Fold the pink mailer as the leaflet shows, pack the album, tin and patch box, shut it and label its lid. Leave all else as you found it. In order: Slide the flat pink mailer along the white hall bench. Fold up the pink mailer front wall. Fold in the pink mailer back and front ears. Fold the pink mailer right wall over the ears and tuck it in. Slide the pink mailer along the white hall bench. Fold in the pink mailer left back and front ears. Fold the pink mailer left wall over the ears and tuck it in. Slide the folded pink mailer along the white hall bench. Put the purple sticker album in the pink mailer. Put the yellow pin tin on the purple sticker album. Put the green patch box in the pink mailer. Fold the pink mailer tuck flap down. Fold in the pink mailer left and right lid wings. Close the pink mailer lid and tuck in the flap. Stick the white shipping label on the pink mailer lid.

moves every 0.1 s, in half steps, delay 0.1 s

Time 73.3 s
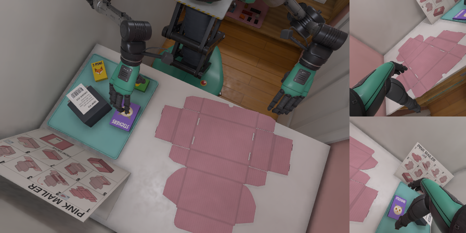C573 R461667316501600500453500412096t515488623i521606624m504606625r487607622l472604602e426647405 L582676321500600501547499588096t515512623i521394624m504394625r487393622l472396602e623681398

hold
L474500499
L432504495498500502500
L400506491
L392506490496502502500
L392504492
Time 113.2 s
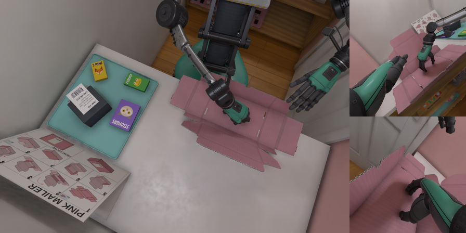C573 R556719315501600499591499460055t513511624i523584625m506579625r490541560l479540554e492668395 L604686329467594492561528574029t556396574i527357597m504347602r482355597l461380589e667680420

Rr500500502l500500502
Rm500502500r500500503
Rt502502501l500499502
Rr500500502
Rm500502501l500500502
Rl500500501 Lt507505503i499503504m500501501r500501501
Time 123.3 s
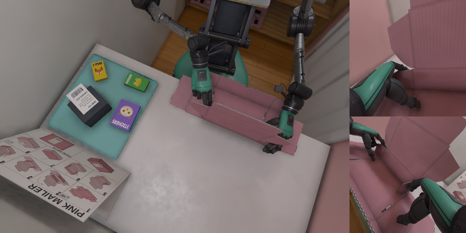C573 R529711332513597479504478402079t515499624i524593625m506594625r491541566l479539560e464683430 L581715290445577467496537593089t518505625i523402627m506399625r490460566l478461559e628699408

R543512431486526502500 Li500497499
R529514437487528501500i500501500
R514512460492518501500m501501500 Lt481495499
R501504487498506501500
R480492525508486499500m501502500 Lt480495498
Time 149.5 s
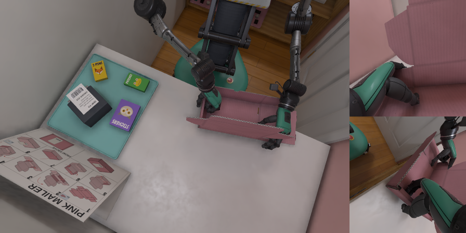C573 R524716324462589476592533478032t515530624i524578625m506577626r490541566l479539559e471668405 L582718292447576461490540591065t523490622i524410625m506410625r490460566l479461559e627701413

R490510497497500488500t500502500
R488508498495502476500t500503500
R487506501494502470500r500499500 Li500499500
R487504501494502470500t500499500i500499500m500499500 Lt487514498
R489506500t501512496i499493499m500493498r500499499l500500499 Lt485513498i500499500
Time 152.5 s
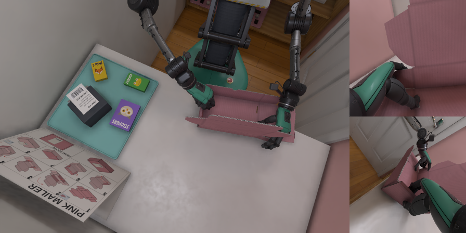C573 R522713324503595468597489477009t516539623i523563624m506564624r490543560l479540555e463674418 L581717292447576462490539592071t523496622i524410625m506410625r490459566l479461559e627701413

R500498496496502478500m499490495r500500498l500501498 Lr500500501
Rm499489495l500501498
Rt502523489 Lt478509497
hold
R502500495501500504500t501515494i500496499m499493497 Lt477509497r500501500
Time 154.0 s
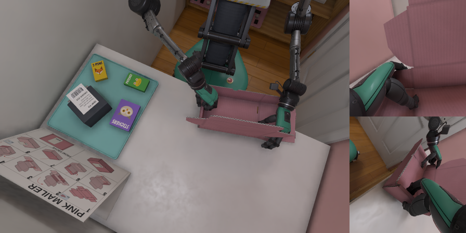C573 R523713324480594472596513476013t515537623i523565624m506565624r490544559l478542552e465669411 L581717293447576462490539592070t520495622i524410625m506410625r491459566l479461559e627701413

Rt500506498i499497499 Lr499500500
Rt500505499i500500501m500498500r500496507l501497507 Lt477509497
Rt501514495i499495499m499493498r500497504l501498505
R499502498500500496500t503523490i499490497m499489496r500498500l501499501
R497502497497498482500t503526488i499487496m499487495 Lr500500501
R495500498494498470500t503526488r500500497
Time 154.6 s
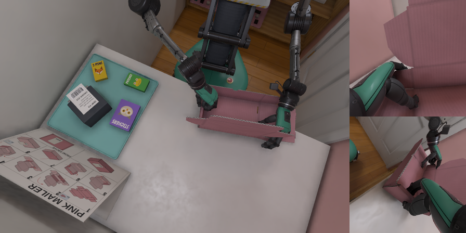C573 R522713324482594472597511477009t516539623i523563624m506563624r490541561l479540556e464670412 L581717293447576462490539592069t519495622i524410625m506410625r490460566l479461559e627701413

R495498498493500462500r500501498l500501498 Lt476509496
R495498498493502460500t503526488m500489495r500501498l500501498
R495498498493502460500i498491497m500489495r500501498l500501498
R495498498495500465500r500501498l500501498
R499498496496500480500t502525488i498491497m499487494r500500498l500501498
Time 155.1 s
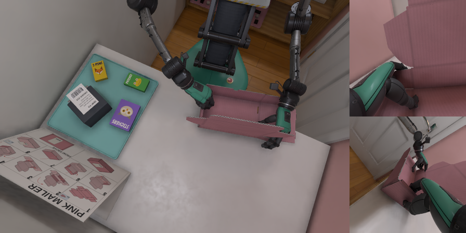C573 R522713324510593466596481477004t516541623i523560624m506561624r490543559l478541553e462675420 L581717293447576462490539592069t519494622i524410625m506410625r490460566l479461559e627701413

Ri499490497
hold
R500502496
hold
R502504495503500503500
R507510495505500517500
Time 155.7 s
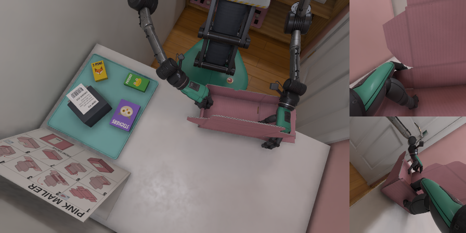C573 R522712324518592464594473478004t516542623i524560624m506562625r490543557l478542551e462676422 L581717293447576462490539592069t519494622i524410625m506410625r490460566l479461559e627701413

R509514494507500527500
R509520496506500526500 Lr499500500
R507528497506500521500
R506534498507500519500
R506540498506500515500
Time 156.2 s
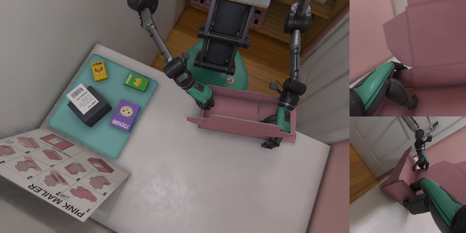C573 R522713324503594466597489477004t516542623i524560624m506562625r490543556l478542551e463674418 L581717293447576462490539592068t517493622i524410625m506410625r489460566l479461559e627700413

R503540497506500510500
hold
Lt479511496r501500499
hold
R501536497
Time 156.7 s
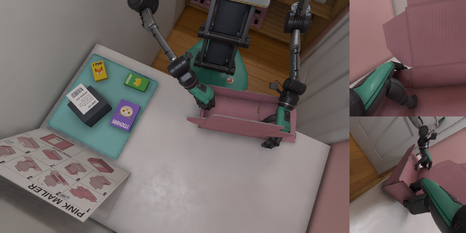C573 R522713324497594467597495477003t515542623i523560624m506561624r490543556l478542551e463673416 L581717293447576462490539591068t517493622i524410625m506410625r490460566l479461559e626701413

R503524497507500506500
R504512500507502508500 Lr500500501
R509506507507506506500
R516502519504512505500
R525502535503518503500
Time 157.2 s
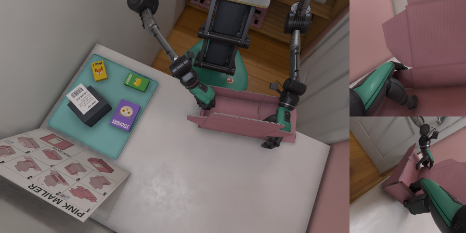C573 R522713324494595469597498475004t515542623i523560624m506561624r490543557l478542551e463672416 L581717293447576462490539592069t517494622i524410625m506410625r490460566l479461559e627701413

R529502545501524504500
R530502544501526502500
R528502538500522500500 Lt481510497
R514502520500514500500
R504502505
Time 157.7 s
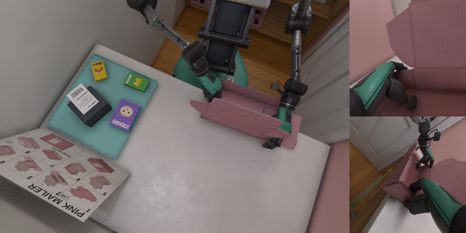C573 R529713335487595471590499457004t515542623i523560624m506561624r490543557l478542551e461675422 L582717292447576462490539592069t515494622i524410625m506410625r490460566l479461559e627700413

Rt503525488i498489496r500500499
hold
L501502497500500500500
hold
Lt485509497
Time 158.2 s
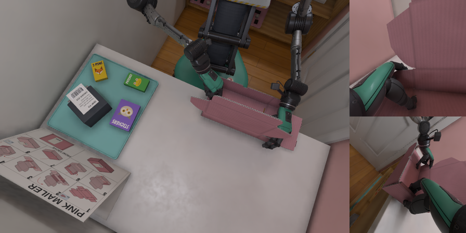C573 R530713336486595472589499454004t515542623i523561624m506562624r490543556l478542551e461676423 L581717293447576463490538592070t512495622i524410625m506410625r490460566l479461559e627700413

Lt489507497
Lt490507498
L500500500500500500500t492507498
Lt493507498
Lt495507498
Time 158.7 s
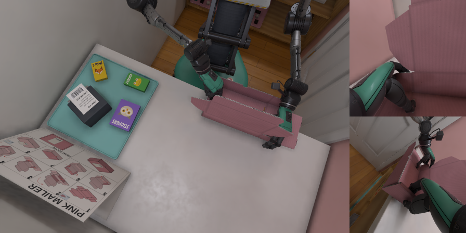C573 R530713336486595472589500455004t515542623i523560624m506562624r490543556l478542551e461676423 L581715292446575462489538592076t506501621i524410625m506410625r490460566l479461559e626701413

Lt498506499
L500500500500500500500t500505499
Lt501507499
Lt503504499
Lt505503500
Lt505502500
Rt502514494i499494498m500492497 L500510500499500498500t506504500i500497500m500498500
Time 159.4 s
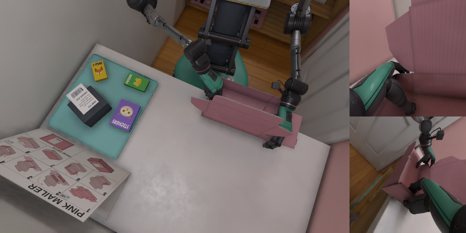C573 R530713336486595472589500455004t515542623i523560624m506562624r490543556l478542551e461676423 L581715292446575462489538592080t509505620i524410625m506410625r490460566l479461559e626701413

Rt500501500i500499500m500499500 L502530499498502494500t505505500
Rt500499500i500501500m500501500 L504540500499502492500t505503500
Rt500499500i500502500m500502500 L501540502t502505500
Rt500499500i500502500m500502500 Lt497505500
Rt500499500i500503500m500503500 Lt494506500
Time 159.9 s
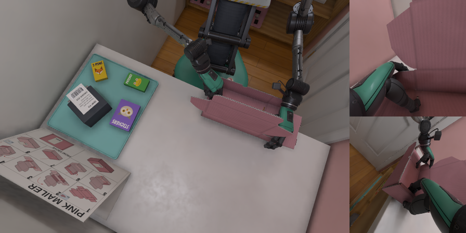C573 R530713336486595472589500455009t515539624i523562624m506564625r490543556l478542551e461676422 L583717293448577463491539592079t521502621i524408626m506408625r490460566l479461559e629700413

Rt500487500i500509500m500508500r500499502l500499501 L490530497497500499500t492506500
Rt501478500i500515501m500513501r500500504l500499503 Lt491506499
Rt500476500i501519501m500517500r500498504l500499504 Lt490506499
Rt500479500i501519500m500518500r500498506l501498506 Lt489505499
Rt500482500i500519500m500518500r500498505 Lt488505499
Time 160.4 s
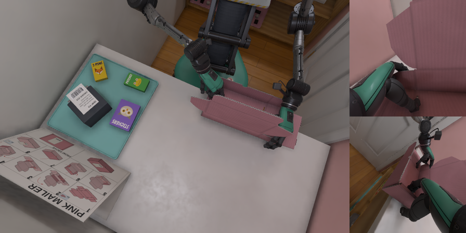C573 R530713336486595472589500455053t515514624i524583625m506582625r490541561l478540555e461676423 L583716293447577464492538592079t520502621i524408626m506408625r490460566l479461559e629700412

Rt500485500i500514500m500515500r500499505l501499504 Lt487505499
Ri500507500m500508500 Lt487505499
Ri500501500m500501500r500500503 Lt486505499
Ri500498500l500500501 Lt486504499
Rr499500502 Lt485504499
R500502496 Lt485504499
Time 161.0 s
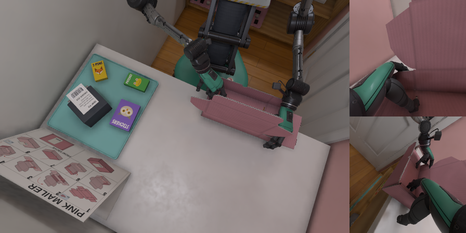C573 R530713336486595471589500455080t515499624i524595625m506594625r490540566l479539560e461676423 L582716293447577464492538592078t517501621i524408626m506408625r490460566l479461559e629700413

R500500496 L496528495t485504499
R500494494 L497524497
R500484494502500499500 L499520496
R500460496504500499500r501500500 L500514496497500497500t487505499
R500426496506500498500r501500499 L505508496499502496500
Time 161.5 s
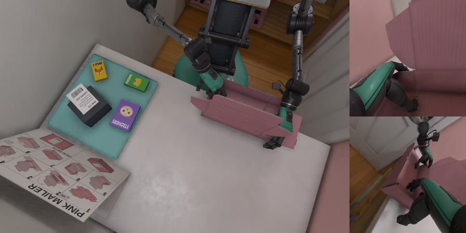C573 R530710336486595472589500455080t515499624i524594625m506594625r489540567l479539560e461675422 L582716293447577464492538592078t515500622i524408626m506408625r490460566l479461559e628700413

R513416488511500496500 L509502494499506496500
R540436477519502494500 L515494494499508496500t488504498
R568464464527502491500 L519494494503514497500
R585484455532502489500 L523496493509522494500t494503498
R574512459528502489500 L526498494510530494500t498502499
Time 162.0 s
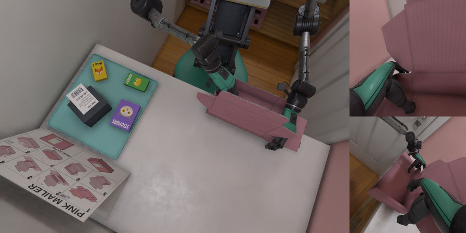C573 R539695331492599488589502454080t515499624i524594625m506594625r490540566l479539560e467670409 L585715292446579470500536593081t506504621i524408626m506408625r490460566l479461559e634698409

R541552473519502493500 L526496496512534493500t500501500
R509582486509502496500 L525496497512534493500t502501500
R495590493503500497500 L522496496512532491500t503501500
R491580495501500497500 L520500496512532491500t501500500
R493566499 L522500496512532493500t498500500
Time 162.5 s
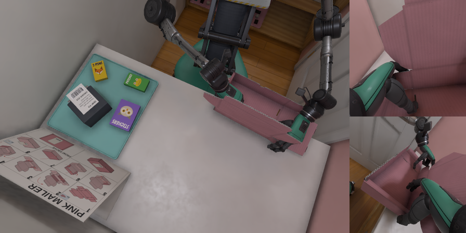C573 R547712326497600501589503454080t515499624i524594625m506594625r490540566l479539560e480673403 L591715291446584497531523592081t517504622i523407625m506408625r490460566l479461559e648686395

R494554500 L523500497510532494500
R494548502 L522500496510532494500t499498501
R494534502 L516500498509526494500t503495502
R493532505 L507500497505514496500t503494502
Rm499501501 L503502497t502497502
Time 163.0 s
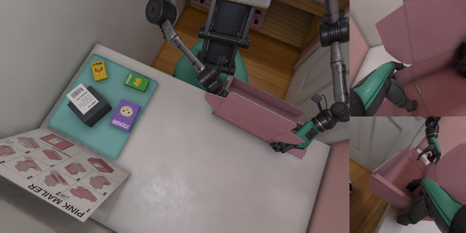C573 R546719326499600499589500454080t515499624i524595625m507594624r490540566l479539560e481676405 L595715292451586515552515584079t513501623i524407625m506408625r490460566l479461559e648681386

R494528502 Li500501500
hold
Rm499501502
Rt500500501 Li500501500r499500500
Ri500499500 L501500497
Rm499502502
Li500501500
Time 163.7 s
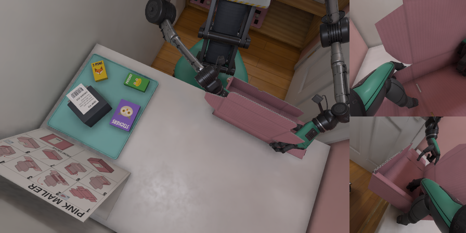C573 R546719326501600498589499454081t515499625i524595625m507594624r490540566l479539560e480676406 L595714292452586516552514584077t515499625i524407625m506408625r490460566l479461559e648680385

Rm499502503 Lr500499499
Rt501501500i500498501 Li500502500
Rt501499500i500497501m499499502 Lt500502500i500500501m500498500
R485526506t500504500i500496500m500496501r500500499l500500499 Li500499501
R470522510t500506501i500495501m500495501r500500497l500500497 Lr501500500
R450522516508500510500
R435522522507498508500t500504501i500495501m499491501r500500497l501500497 Li499501500r501500501
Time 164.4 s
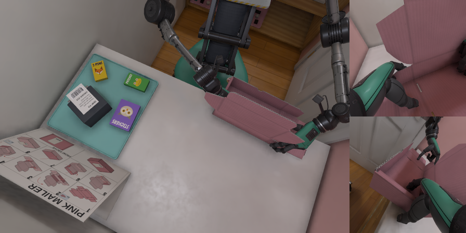C573 R542719327500600499589499454076t515504626i524594626m507597625r491540564l479539557e477676408 L596715292452586516552514584080t514501625i524406626m506406625r490459565l479461559e648680385

R432522525t500503500i500495500r500500497l501501498 Lr500500501
R430520524507498508500t500504500m500493500r500500497l501501498
R432520523507496508500t500504500i500494501m500493501l500501498
R432520523t500493499i500501500m500501501r500499504l500500502 L496502500
R430522524506498509500e462490524 L475500503i501499500
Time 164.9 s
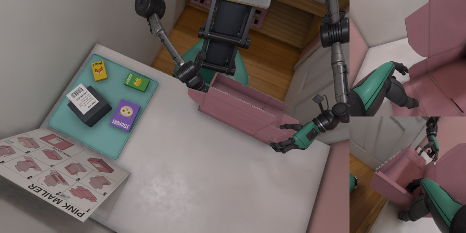C573 R527719332500600499590499456072t515507626i524595625m506594625r491540561l479540555e468676415 L596715292452586516552514584080t514501625i523406626m506406625r490460566l479461559e648680385

R430522524506498509500m500501501r499499505 L454498508500502500500
R428522525r499500504l500500502 L441498513500504500500
R431522526507498506500i500497501m500499502r499500504 L438498512500504500500
R440522522i500496500r500500504 L436498513502504499500
R451522518507498506500i500496501r500499504l500499501 L440498511500504500500
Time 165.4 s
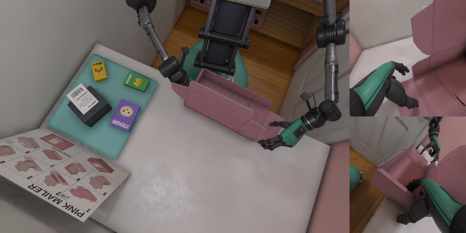C573 R513719336499600498591500458082t515500625i524597625m506596624r489541566l479540558e460674421 L583714295452586517554514583081t514501625i524405626m506406625r490460566l479461559e645682385

R468522513i500495501m500497503 L460498507
Rl500499501
R490522506508500503500
Rm501496502r501499501l501499501 L499502498
Rr501499500
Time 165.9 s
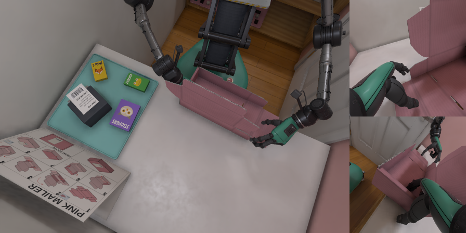C573 R509719337499600499591500459080t515500625i523593626m505596625r489541569l478539559e458673423 L577713296452586517556514582081t514501625i524405626m506406625r490460566l479461559e643683385

hold
R490524506i500499500m501495502
Rr500498499 L497500499
L496500500
Rr500498498
Ri500500499m502494502
Ri500501499r500498497
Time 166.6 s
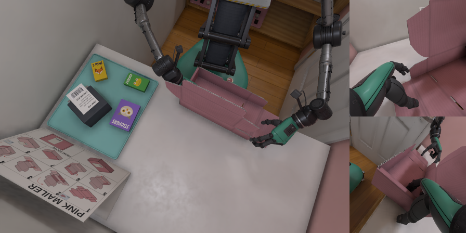C573 R509719337499600499591500459079t515500625i524593626m506596625r490541569l479539560e458673423 L577713296452586517556514582081t514501625i524405626m506406625r490460566l479461559e642684385

hold
R491520506i500502500
R500490506507502506500r500498498 L496500500
R512448508507504506500 L491500499502502499500
R518410508503508503500m501497500r500500499 L489500500
